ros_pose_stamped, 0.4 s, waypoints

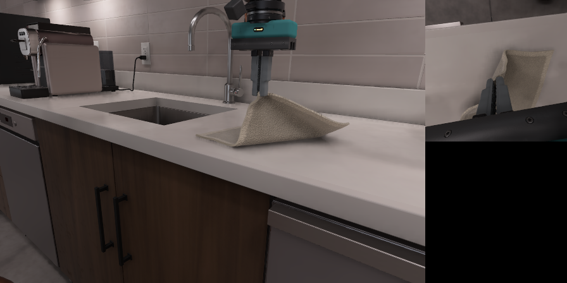R 611 -518 988, 0 -1 -100, -12 99 -1, 4. Camera 129 -777 1041, 76 59 -28, 62 -79 2
pose: {position: {x: 0.6109, y: -0.5183, z: 0.9883}, orientation: {x: -0.062, y: 0.998, z: -0.004, w: 0.001}}
gripper: {position: 0.0037}

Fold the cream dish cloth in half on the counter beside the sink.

pose: {position: {x: 0.6090, y: -0.4985, z: 0.9865}, orientation: {x: -0.062, y: 0.998, z: -0.001, w: 0.001}}
gripper: {position: 0.0000}
